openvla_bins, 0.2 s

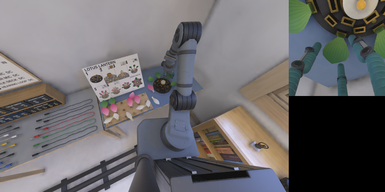R 231 -195 925, 19 23 96, -90 44 7, 68. Base. Head -4 61. Camera 759, 0 -48 -88

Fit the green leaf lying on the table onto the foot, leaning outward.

126 126 120 128 129 130 135 128 128 128 128 128
